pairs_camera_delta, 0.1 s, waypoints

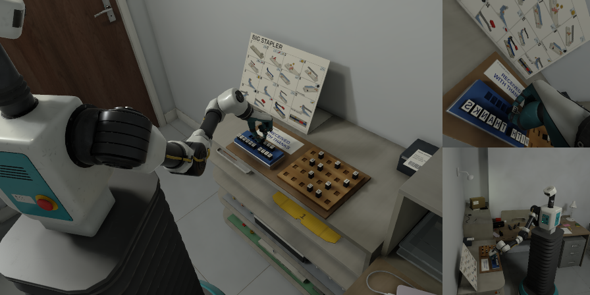R 153 -38 1339, 22 87 45, 80 -42 42, 4, tips 16 33 125, 16 60 126, 6 44 70, -10 41 62, -22 40 56. Base. Camera 965, -15 -73 -67

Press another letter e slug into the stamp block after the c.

position x=+1 y=+2 z=+2 rotation rx=+0.3 ry=-0.2 rz=-0.3 grip=-4 thumb thumb_x=+0 thumb_y=+6 thumb_z=-2 index index_x=+1 index_y=-4 index_z=-1 middle middle_x=+1 middle_y=+0 middle_z=-1 ring ring_x=+0 ring_y=+0 ring_z=+0 little little_x=+1 little_y=+0 little_z=-1 | base forward=+0 left=+0 turn_left=+0.0
